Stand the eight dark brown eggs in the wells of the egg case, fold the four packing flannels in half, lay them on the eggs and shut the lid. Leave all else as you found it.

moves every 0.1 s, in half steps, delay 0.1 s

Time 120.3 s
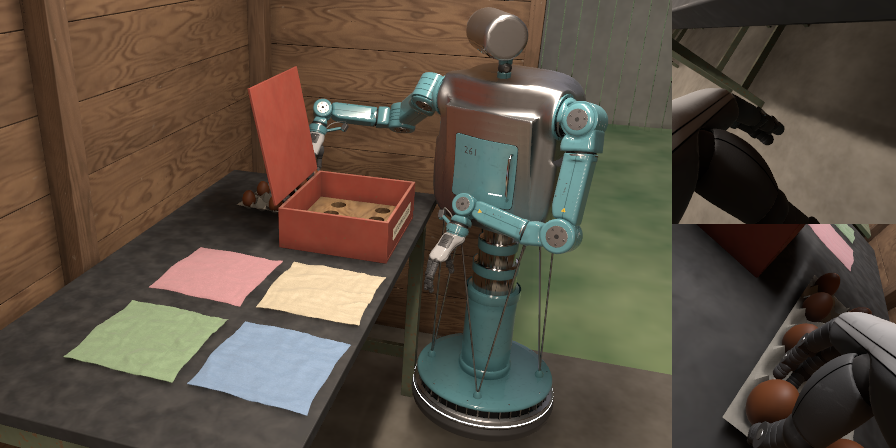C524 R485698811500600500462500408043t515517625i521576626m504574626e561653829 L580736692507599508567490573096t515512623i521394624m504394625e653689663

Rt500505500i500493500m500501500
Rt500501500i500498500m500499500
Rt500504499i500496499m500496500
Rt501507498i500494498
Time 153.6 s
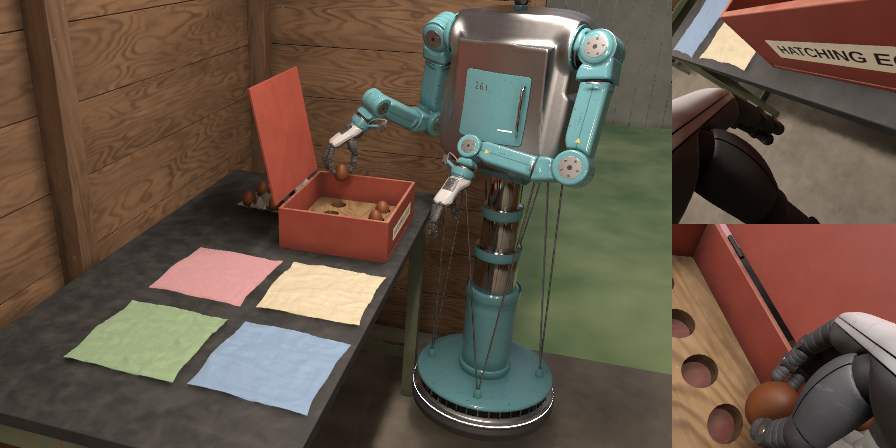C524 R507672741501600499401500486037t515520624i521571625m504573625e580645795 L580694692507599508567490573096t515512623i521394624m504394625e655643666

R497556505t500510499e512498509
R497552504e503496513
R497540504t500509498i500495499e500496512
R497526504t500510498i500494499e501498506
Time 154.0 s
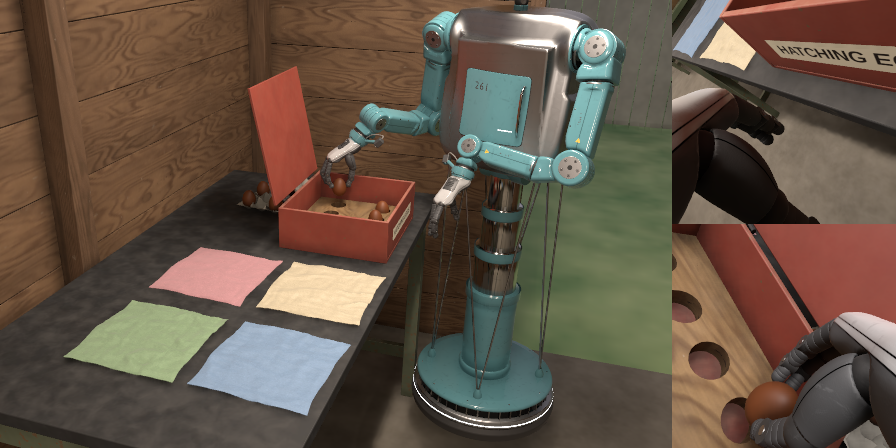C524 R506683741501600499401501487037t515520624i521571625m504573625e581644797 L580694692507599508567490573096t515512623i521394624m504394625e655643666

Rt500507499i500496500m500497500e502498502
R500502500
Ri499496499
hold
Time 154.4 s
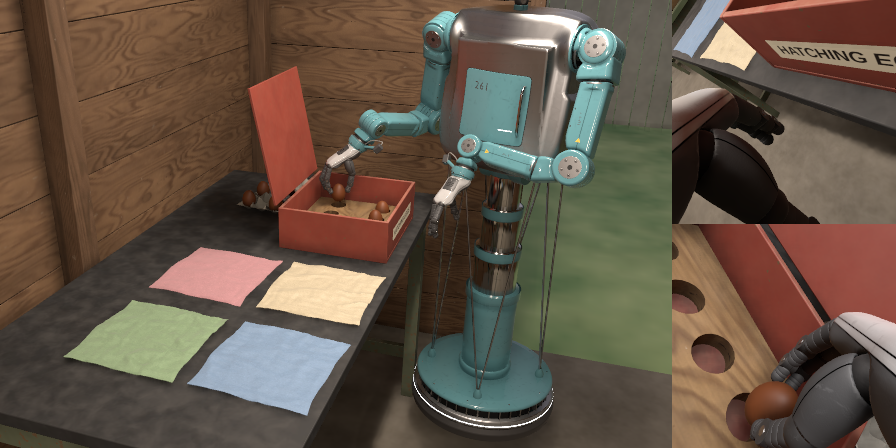C524 R506687742500600499401500487038t515520624i521572626m504573626e581644798 L580693692507599508567490573096t515512623i521394624m504394625e655643666

R500500500
R500504500
R500510500
R500516498502500502500
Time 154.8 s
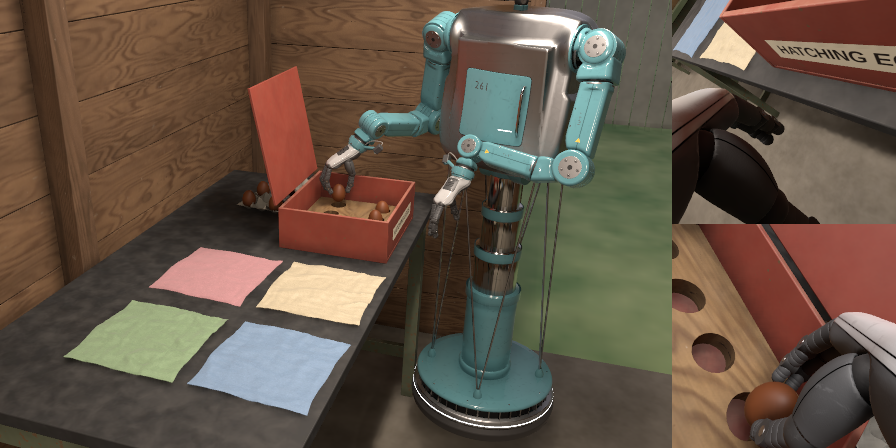C524 R506687742501600499401500487038t515520624i520571625m504573626e581644798 L580694692507599508567490573096t515512623i521394624m504394625e655643666

R500522498
R500524500
R500524500
R500520500
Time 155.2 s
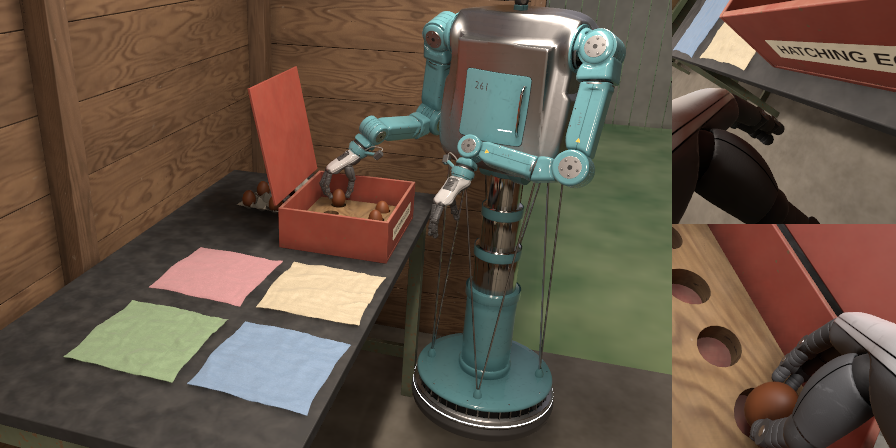C524 R506691742499600500401499487038t515520624i520571625m504573626e582644797 L580694692507599508567490573096t515512623i521394624m504394625e655643666

R500516500
R500512500
R500508500
R500504500
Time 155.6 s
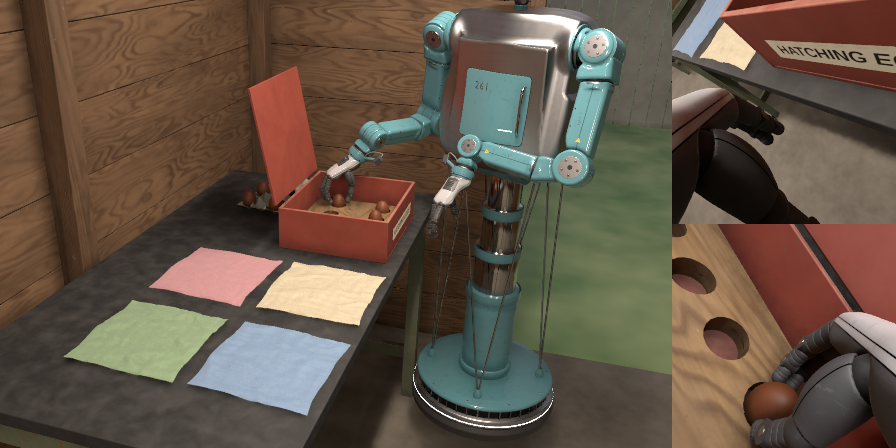C524 R506695742500600500401500487038t515520624i520571625m504573626e582644796 L580694692507599508567490573096t515512623i521394624m504394625e655643666

hold
R500500500
hold
Rt500505499i500497499m500498499
Rt500502500i500499500m500499500
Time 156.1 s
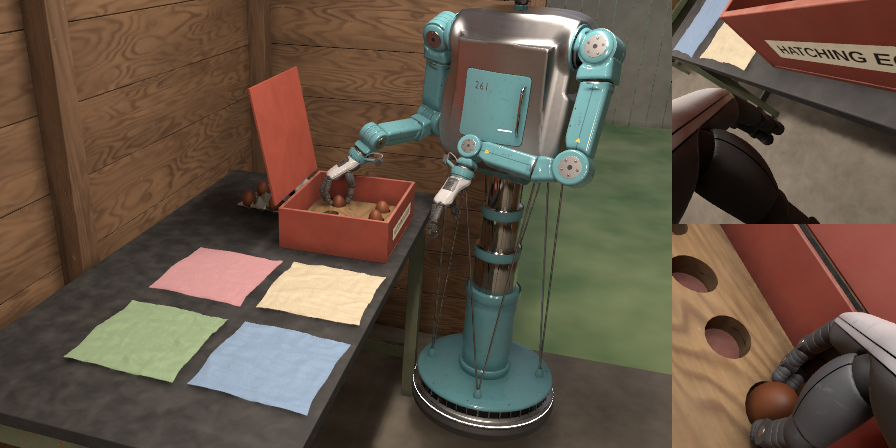C524 R506696742499600500401500487038t515520624i520571625m504573626e583644796 L580694692507599508567490573096t515512623i521394624m504394625e655643666

Rt500499500i500501500m500501500
Rt500499500m500502500
Rt500498500i500502500m500502500
Rt500498500i500503500m500503500
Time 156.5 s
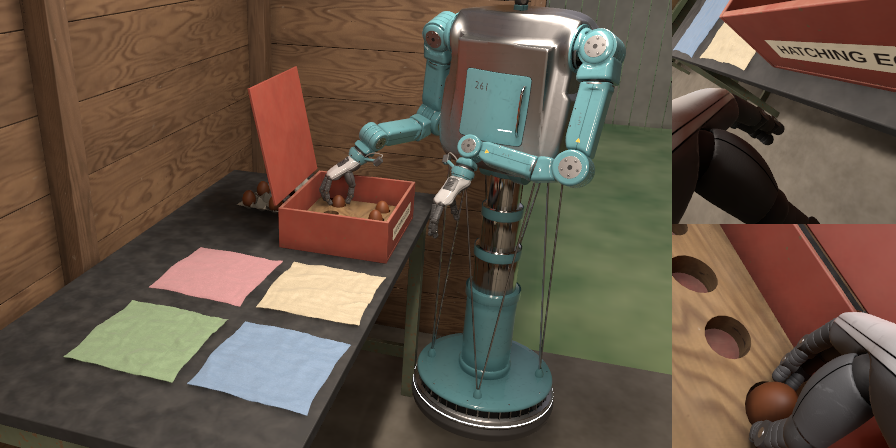C524 R506696742499600500401500487041t515518624i521573625m504574626e583644796 L580694692507599508567490573096t515512623i521394624m504394625e655643666

Rt500495500i500506500m500506500
Rt500491500i500510500m500509500
Rt500493500
hold
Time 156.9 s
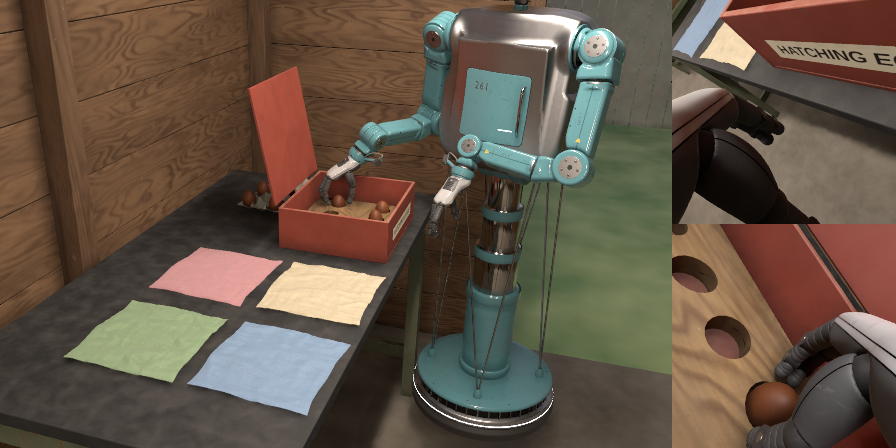C524 R506696742499600500401500487054t515512624i521581625m504582626e583644796 L580694692507599508567490573096t515512623i521394624m504394625e655643666

hold
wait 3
R500490500t500498500i500502500m500502500
R500478500
R500460500
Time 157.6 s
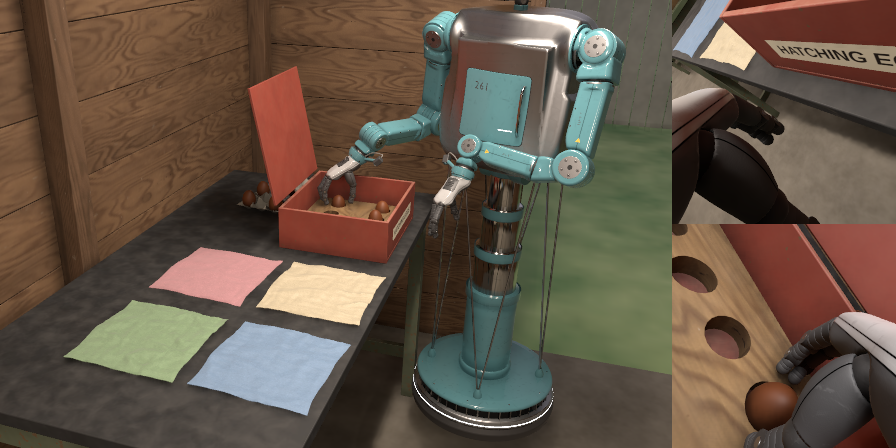C524 R506695742500600500401500487060t515509624i521584625m504584626e582644796 L580694692507599508567490573096t515512623i521394624m504394625e655643666

R502446498500502498500
R503430496e485500505
R505422497
R508424502500496500500
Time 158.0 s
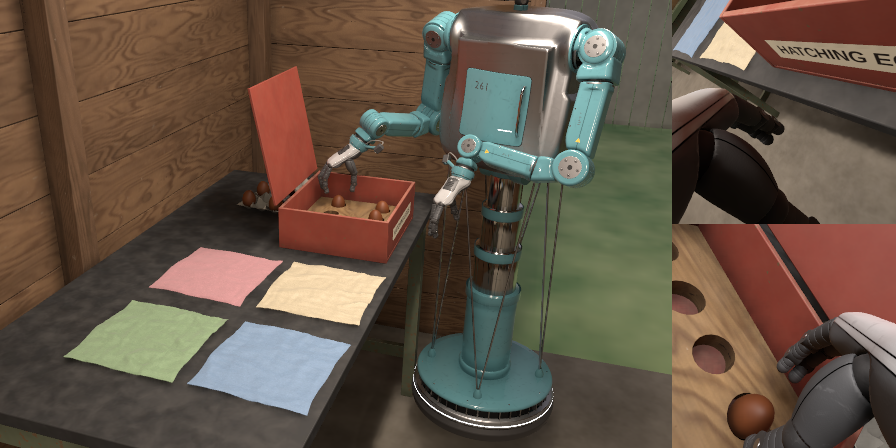C524 R506684741500600500401500488063t515508624i521585625m504586626e581644797 L580694692507599508567490573096t515512623i521394624m504394625e655643666

R512432509500492500500
R517452524500484500500
R520474541500476498500
R523490554500470498500
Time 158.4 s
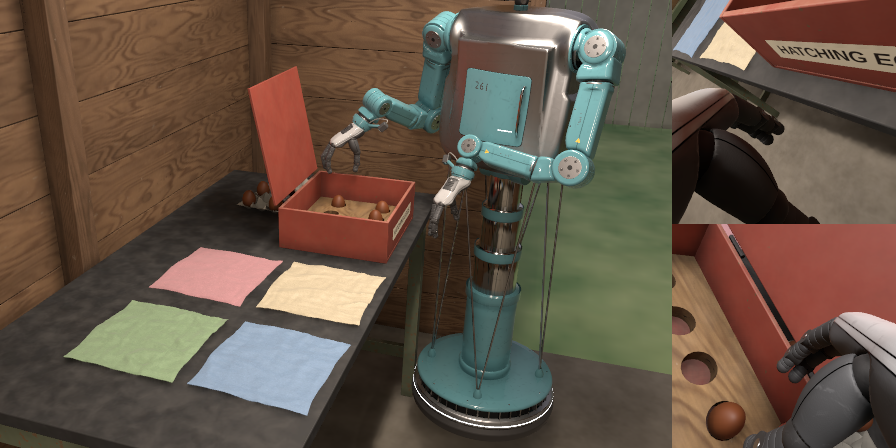C524 R509670744500600500402500482063t515508624i521585625m504586626e579642801 L580694692507599508567490573096t515512623i521394624m504394625e655643666

R524498560500468500500
R519500565500474500500
R512502570500482500500
R501504576500494500500
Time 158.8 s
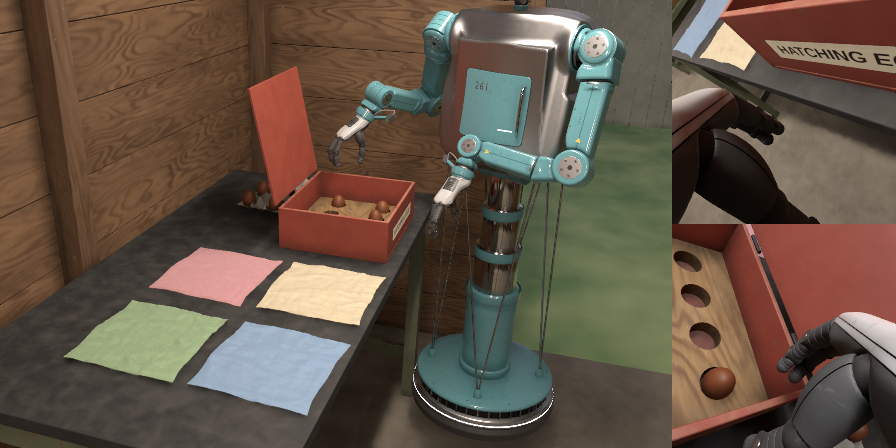C524 R513668756500600500408500461063t515508624i521585625m504586626e584632819 L580694692507599508567490573096t515512623i521394624m504394625e655643666

R491506584500504500500
R484508587500510500500
R482508588500512500500
R480508588500512500500
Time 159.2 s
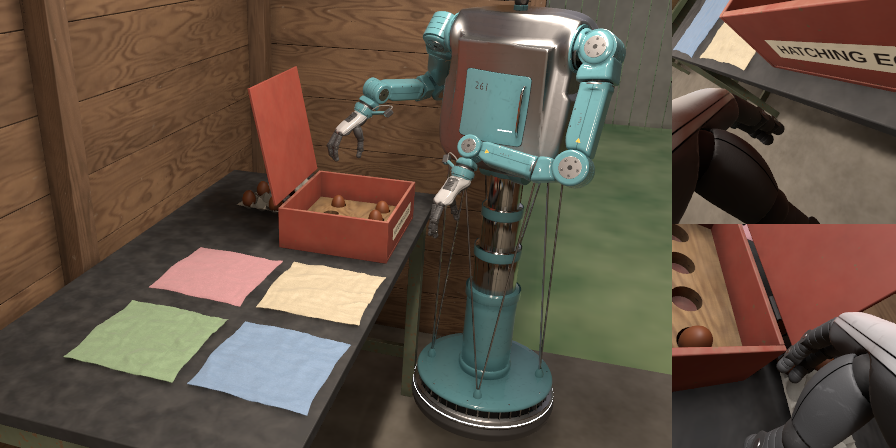C524 R512669774500600500408500461063t515508624i521585625m504586626e591621829 L580694692507599508567490573096t515512623i521394624m504394625e655643666

R478508585500514500500e521486506
R470510575500518500500e511506494
R458512563500522500500e492516490
R443514549502526500500
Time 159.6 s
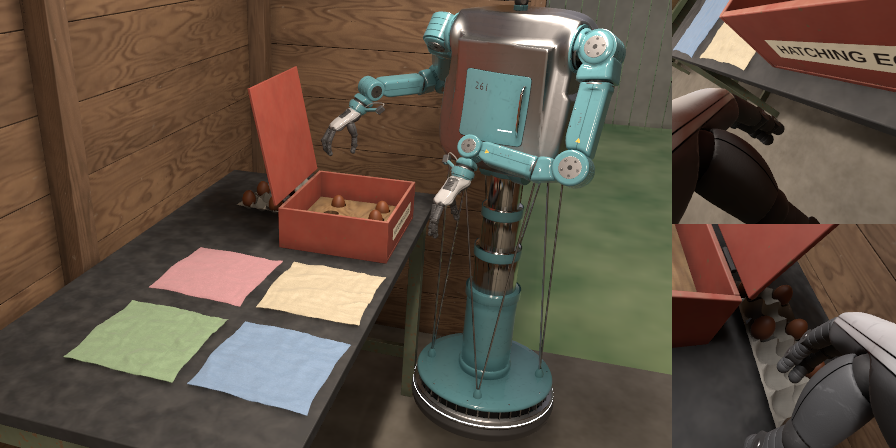C524 R507671792500600499404500471063t515508624i521585625m504586626e594617831 L580694692507599508567490573096t515512623i521394624m504394625e655643666

R431516539502530500500
R424516533502534500500
R422516531502534500500
R422516529502534500500
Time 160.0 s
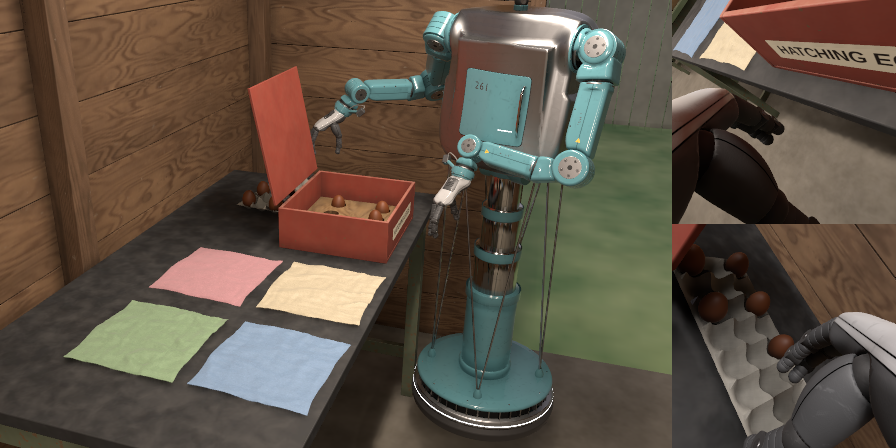C524 R493674801501600500400501492063t515508624i521585625m504586626e585624827 L580694692507599508567490573096t515512623i521394624m504394625e655643666

R422518529502534500500
R423518527500534502500
R424516521500534502500
R427518505502532500500
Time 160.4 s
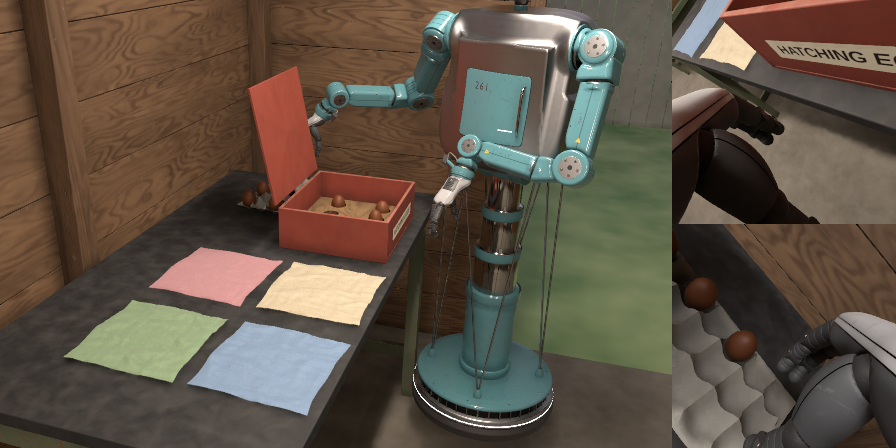C524 R476678807501600499402501518063t515508624i521585625m504586626e571630820 L580694692507599508567490573096t515512623i521394624m504394625e655643666

R430520485502530500500
R432522465502526502500
R440522457502522502500
R454526464502516500500
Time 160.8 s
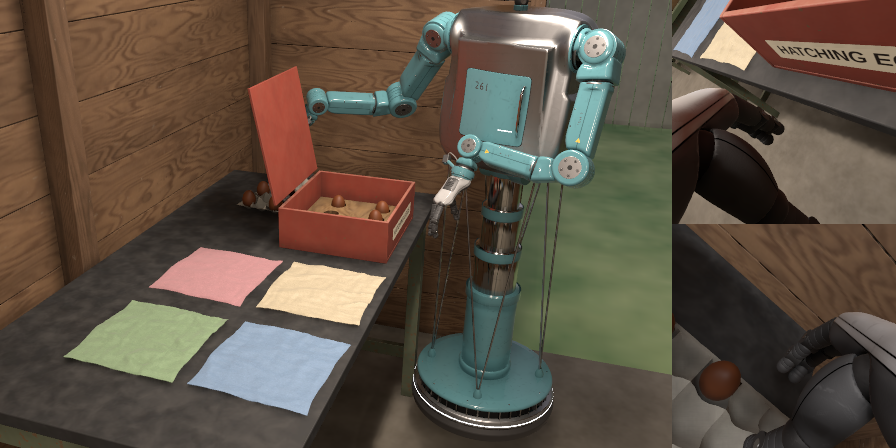C524 R461683805501600500408501539063t515508624i521585625m504586626e555633809 L580694692507599508567490573096t515512623i521394624m504394625e655643666

R470530475500510500500
R486536487
R497538495
R500538500
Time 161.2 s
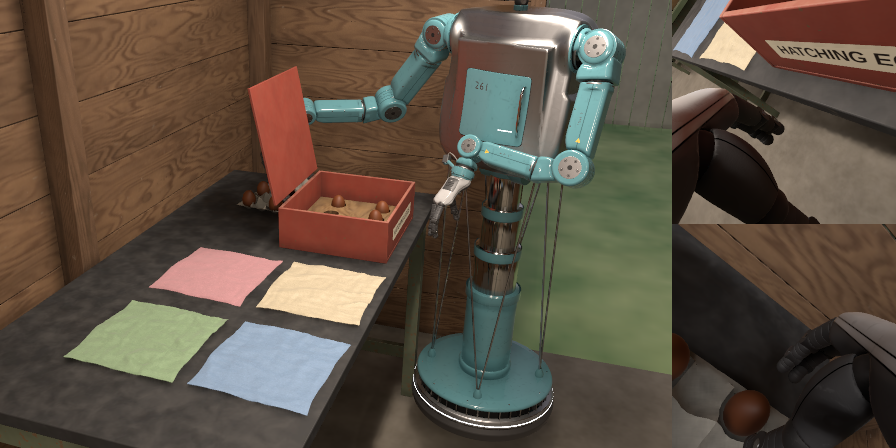C524 R454689799501600500412501547063t515508624i521585625m504586626e547634800 L580694692507599508567490573096t515512623i521394624m504394625e655643666

R500536500
R500528500
R502518500
R502508500
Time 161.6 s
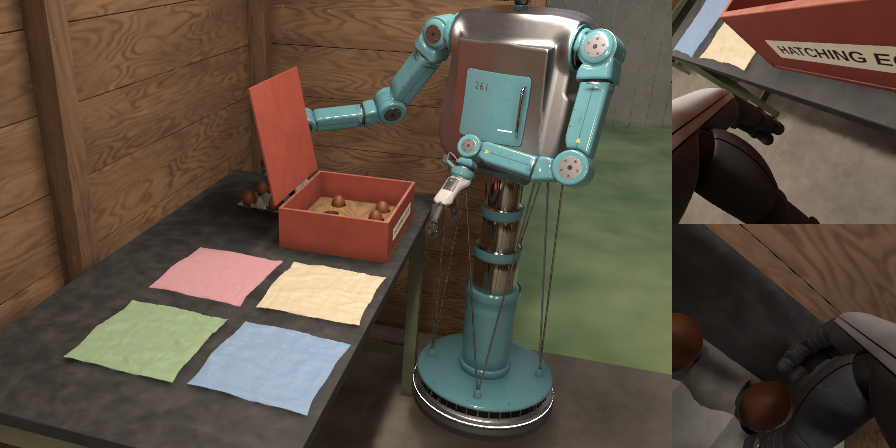C524 R453696799500600500412501547063t515508624i521585625m504586626e546635798 L580694692507599508567490573096t515512623i521394624m504394625e655643666

hold
hold
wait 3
R498500502
hold
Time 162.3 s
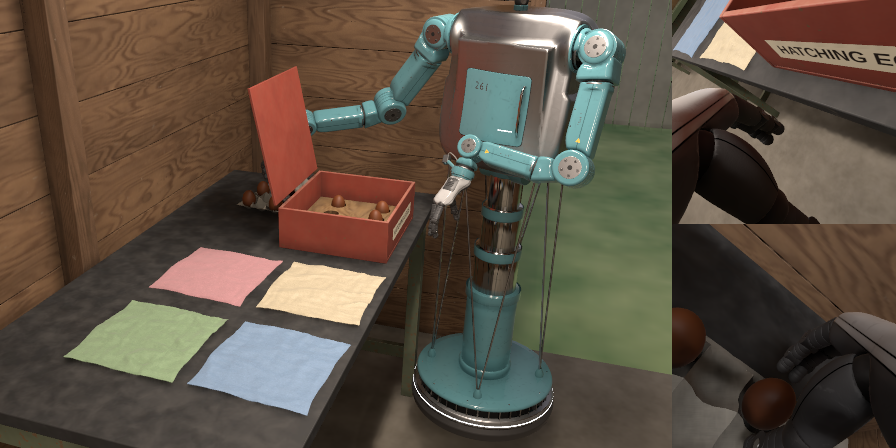C524 R454697799500600500412500547063t515508624i521585625m504586626e547635797 L580694692507599508567490573096t515512623i521394624m504394625e655643666

hold
hold
R501500496t500505500i500495500m500495500
R502500492
Rt500505500i500495500m500495500
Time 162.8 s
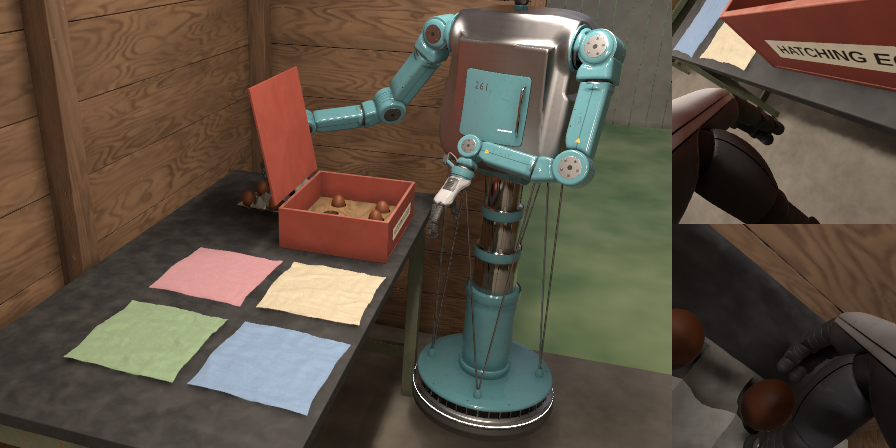C524 R453697799500600500412500547062t515508624i521585625m504585626e546635797 L580694692507599508567490573096t515512623i521394624m504394625e655643666

Rt500504500i500495500m500494500
Rt500504500i500495500m500494500
Rt500504500i500495500m500494500
Rt500504500i500495500m500494500
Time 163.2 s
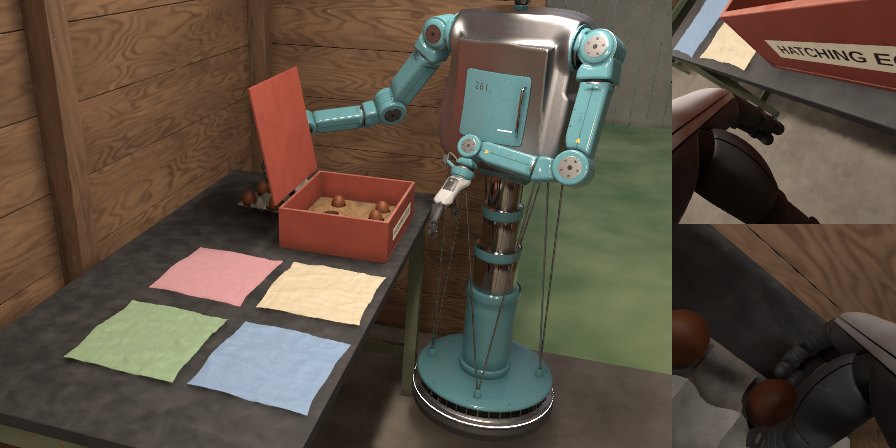C524 R454697798500600500411500547049t515514624i521578625m504577626e546635797 L580694692507599508567490573096t515512623i521394624m504394625e655643666

Rt500504500i500495500m500497500
Rt500504500i500495500m500500499
Rt500504500i501500500
Rt500505500
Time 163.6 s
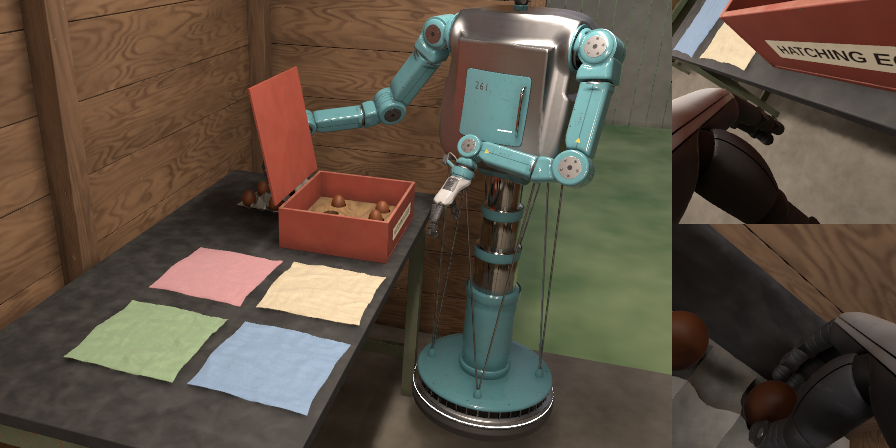C524 R453697798500600500411500547040t515518625i521573625m504574626e546635797 L580694692507599508567490573096t515512623i521394624m504394625e655643666

Rt500502500i500497500m500498500
Rt501505499i499493499m500496500
Rt501507498i499491498m500495499
Rt501506499i500494499
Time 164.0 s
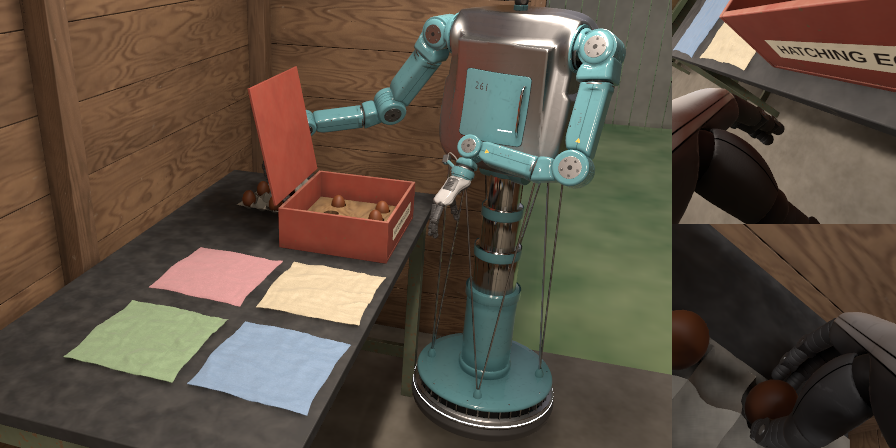C524 R454697798500600500411500547039t515520625i521573626m504574625e546635797 L580694692507599508567490573096t515512623i521394624m504394625e655643666

Rm500497499
R500498500m500498500
R500492500
R502482500
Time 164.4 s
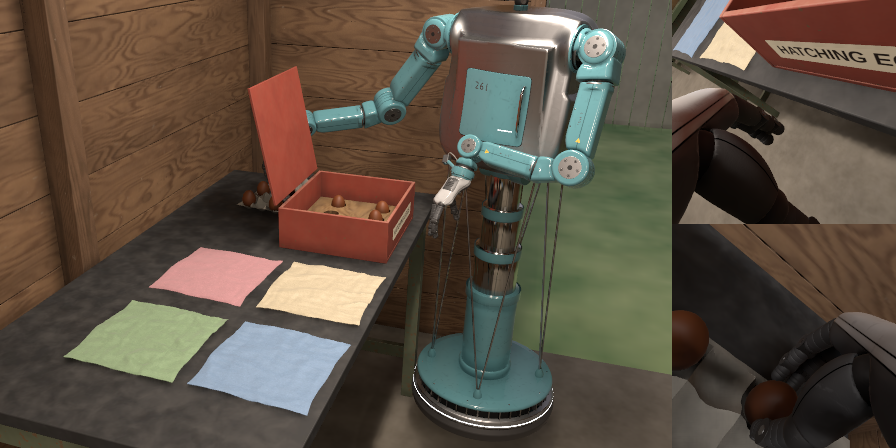C524 R453697798500600500411500547038t515520624i521572625m504573625e546635797 L580694692507599508567490573096t515512623i521394624m504394625e655643666

R502466502
R502454502
R505448507502498500500e508492528
R515448515502494500500t500508499i499494499
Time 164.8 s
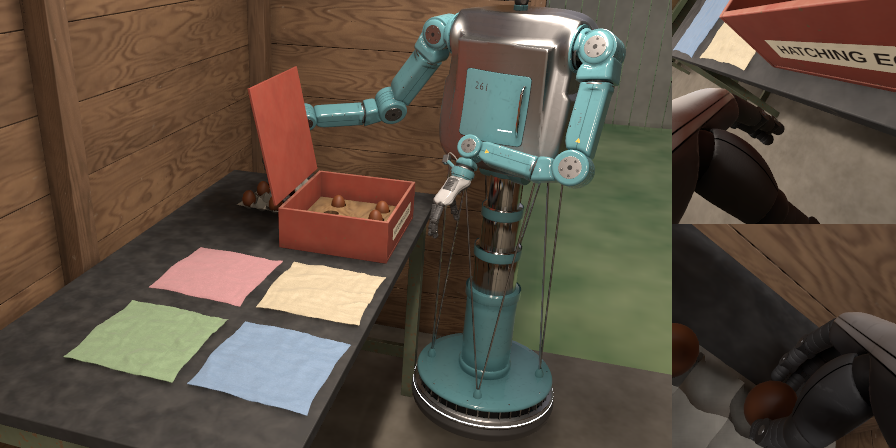C524 R454691798500600500412500547038t515520624i521572625m504573625e547635799 L580694692507599508567490573096t515512623i521394624m504394625e655643666

R531452527500488500500t500509498m500497499
R546456536498484500500t500510498
R555460538500480500500t501511498i500492499m500495499
R562464533500476500500
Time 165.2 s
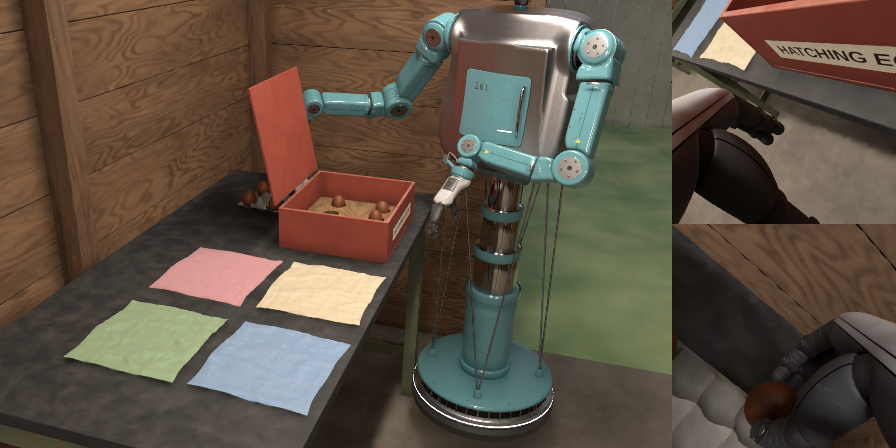C524 R460680804500600500408500539037t515520624i521572625m504573625e554633809 L580694692507599508567490573096t515512623i521394624m504394625e655644666

R569472514500472500500
R572478497500470498500
R574480481500468498500
R575482473498468500500
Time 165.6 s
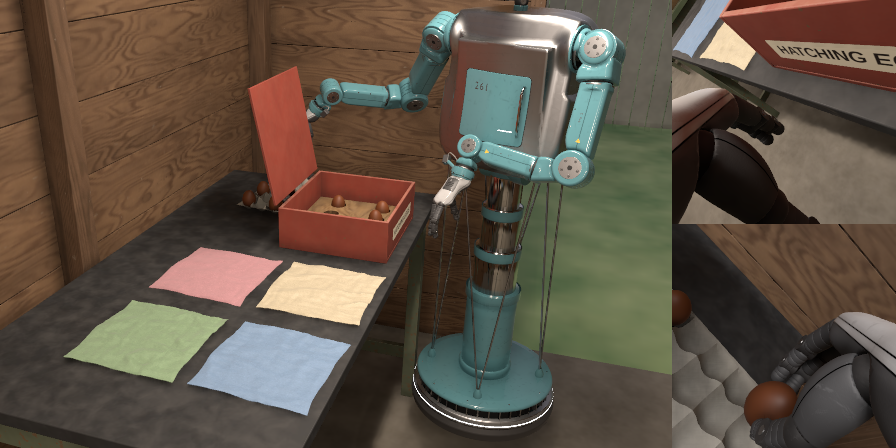C524 R474674807500600501402499520037t515520624i521571626m504572625e569630820 L580694692507599508567490573096t515512623i521394624m504394625e655644666

R576484471498468500500
R576484471500466498500
R576486469500466498500
R574486468498466500500
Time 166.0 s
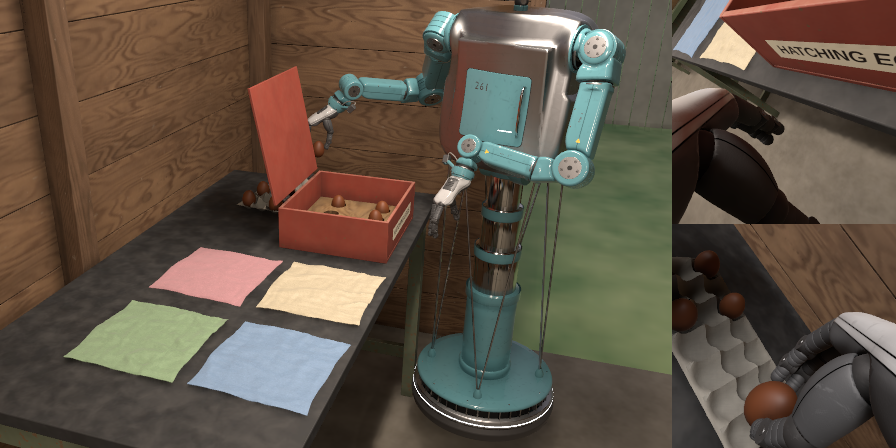C524 R491670801499600501400499496037t515520624i521571626m504572625e584625826 L580694692507599508567490573096t515512623i521394624m504394625e655644666

R569486463498468500500e548462522
R561486453500472498500
R545490440500478498500
R532494427498484500500
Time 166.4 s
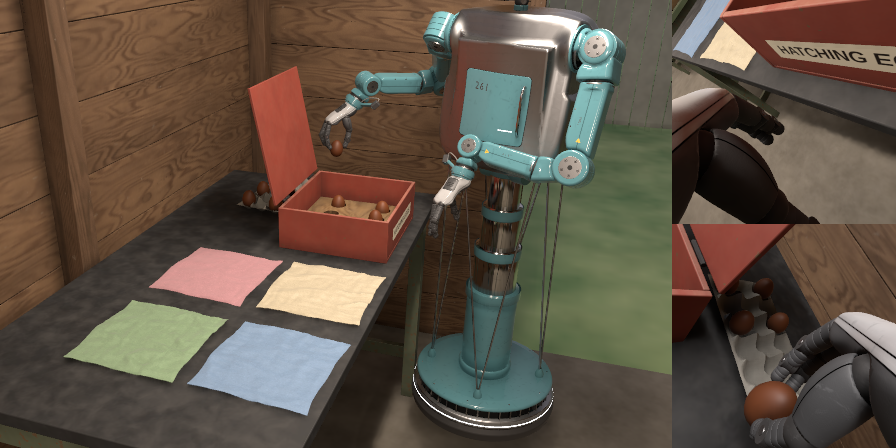C524 R505667793500600501404500473037t515520624i521571626m504572625e594618830 L580693692507599508567490573096t515512623i521394624m504394625e655643666

R521496417498486500500
R518496414500488500500
R518496414500488500500
R516496413500490498500
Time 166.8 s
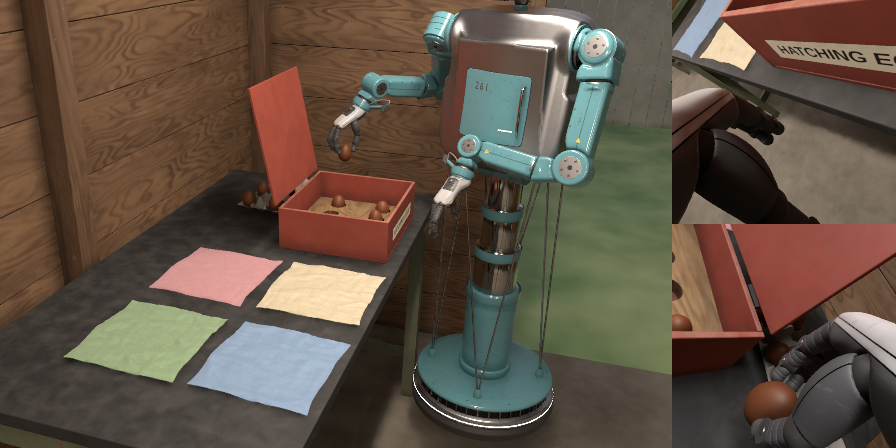C524 R511666776499600500407500462037t515520624i521571626m504572625e593623827 L580694692507599508567490573096t515512623i521394624m504394625e655643666

R510498414500494498500
R501498415
R489502416498506500500
R478506418498516500500
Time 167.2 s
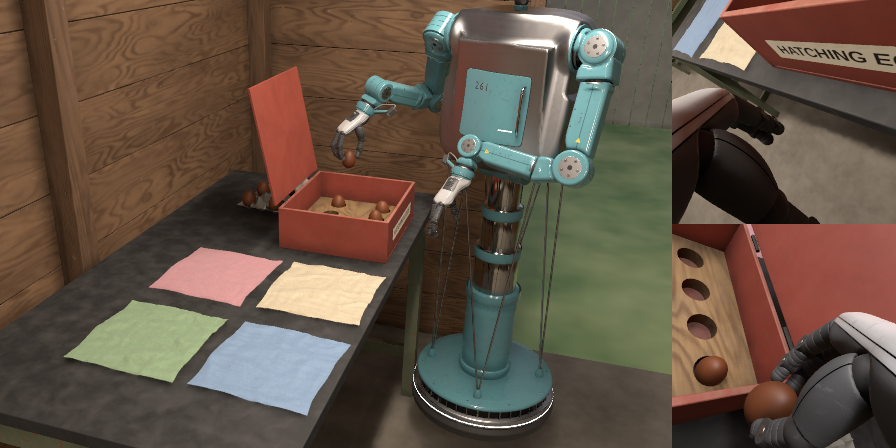C524 R514665758500600501409500458037t515520624i521571626m504572625e585632819 L580694692507599508567490573096t515512623i521394624m504394625e655643666

R470508418500520500500
R468508418500520500500
R469512424500520502500
R473518435500516502500
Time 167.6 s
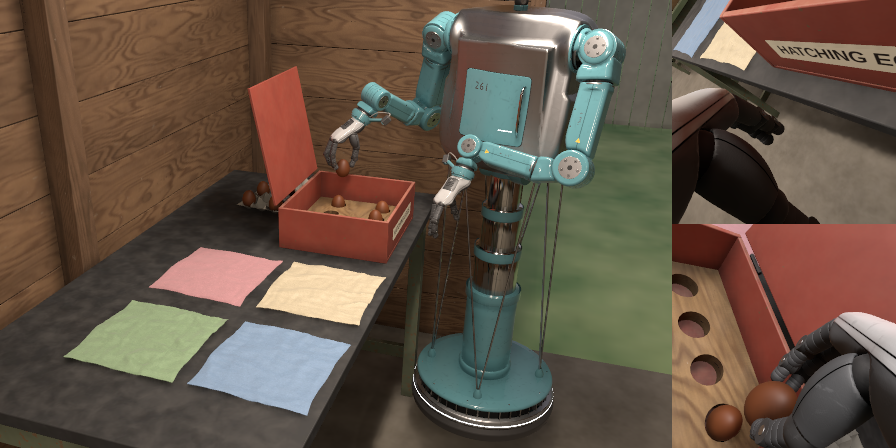C524 R508667740500600501405500470037t515520624i521571626m504572625e575643800 L580694692507599508567490573096t515512623i521394624m504394625e655643666

R480530451500510500500
R485540466500506500500
R486548477
R488552481
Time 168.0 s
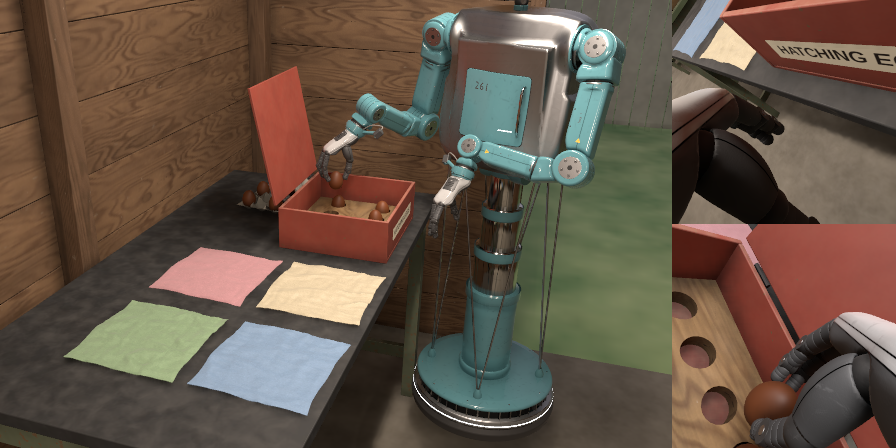C524 R503673729500600501402500479037t515520624i521571626m504572625e571646788 L580694692507599508567490573096t515512623i521394624m504394625e655643666

R489552483
R491546486
R492534488
R495520493
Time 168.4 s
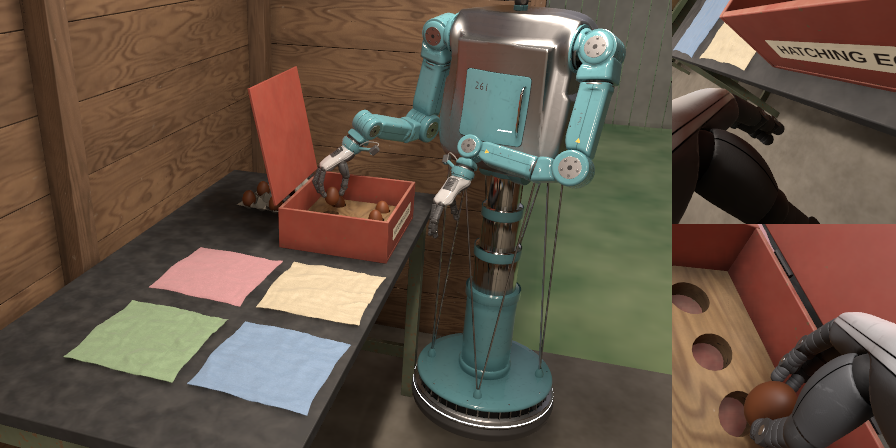C524 R501684725500600501402500479037t515520624i521571626m504572625e572647785 L580694692507599508567490573096t515512623i521394624m504394625e655643666

R496510497
hold
R500500500
Rt499511498i499492498m501496499
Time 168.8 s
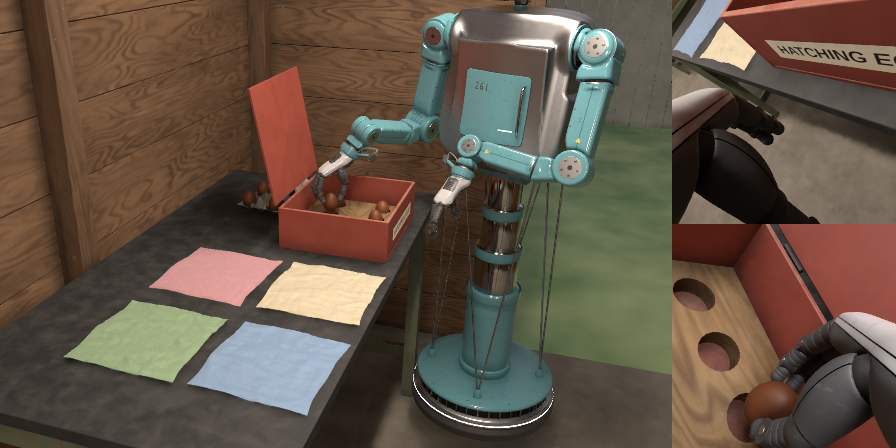C524 R500687724500600501402500479037t515520624i521571626m504572625e572647784 L580694692507599508567490573096t515512623i521394624m504394625e655643666

hold
R502504500
R502508500498500500500
R502516500e496498509
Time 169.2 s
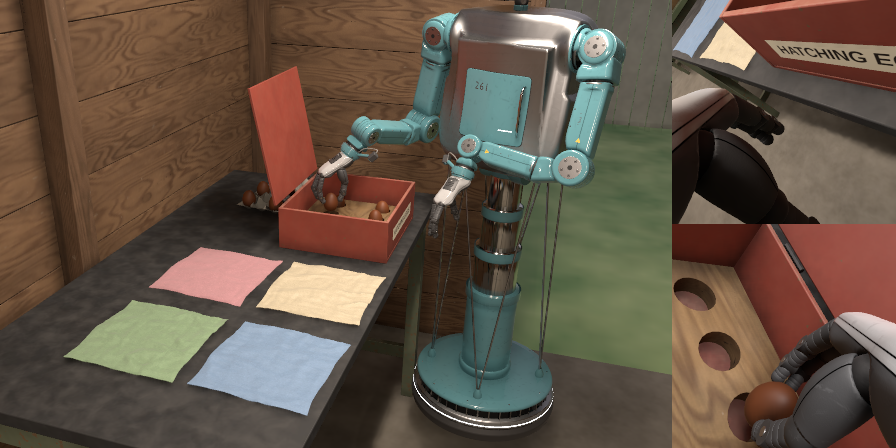C524 R500688724500600500402500479037t514520624i521571625m504572625e572647784 L580694692507599508567490573096t515512623i521394624m504394625e655643666

R500520502t502511498e491496512
R500522502e494498509
R500522500
R500520500
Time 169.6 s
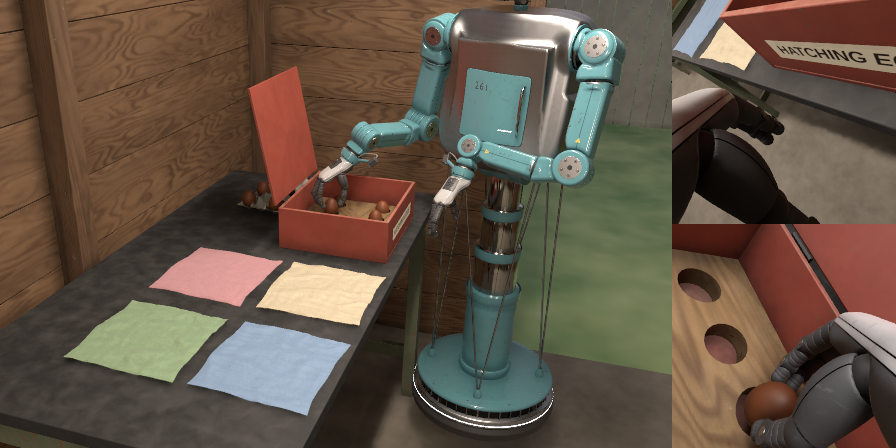C524 R500692724500600500402500479037t515520624i521571625m504572625e571647786 L580694692507599508567490573096t515512623i521394624m504394625e655643666

R500518500
R500512500
R502508500
hold
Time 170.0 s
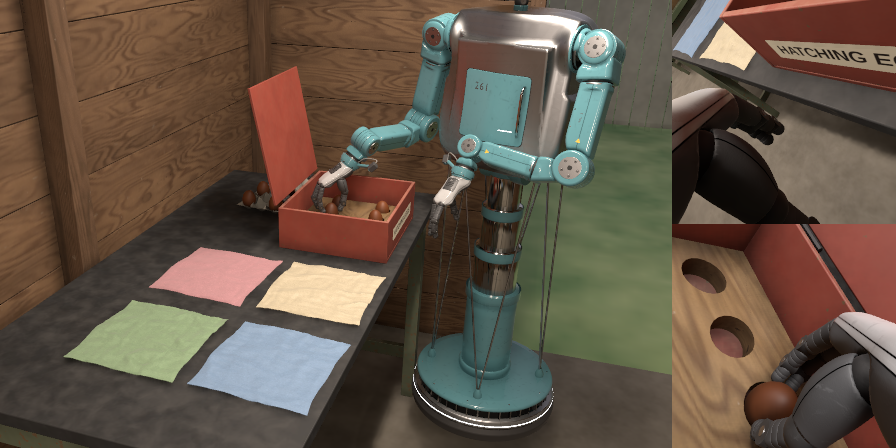C524 R500695724500600500402500479037t515520624i521571625m504572625e571647785 L580694692507599508567490573096t515512623i521394624m504394625e655643666

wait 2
R500500500t500506499i500496499m500498499
Rt500501500i500499500m500499500
Rt500499500i500501500m500501500
Rt500499500i500502500m500502500
Rt500498500i500503500m500503500
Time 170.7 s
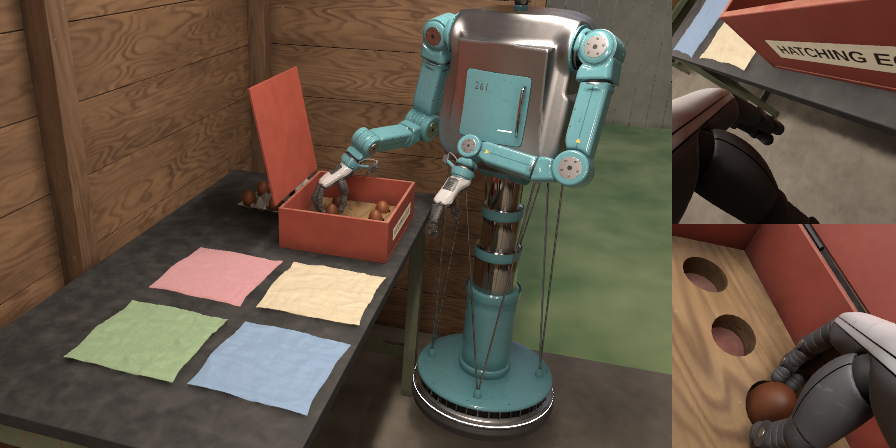C524 R500696724500600500402500479040t515518624i521572626m504573625e572647786 L580694692507599508567490573096t515512623i521394624m504394625e655643666

Rt500497500i500503500m500503500
Rt500492500i500509500m500508500
Rt500492500i500510500m500509500
hold
